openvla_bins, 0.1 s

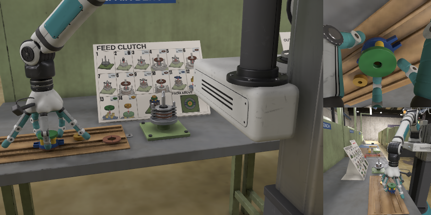R -327 91 946, 1 95 30, -24 -29 93, 73, tips 0 -43 146, 109 -36 132, 27 37 146, -26 36 146, -107 -35 134. Base. Camera 406, -1 -95 -30

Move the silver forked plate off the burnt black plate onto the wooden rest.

129 113 124 128 128 128 112 128 128 128 127 128 129 128 127 128 128 128 128 128 128 128 128 128 128
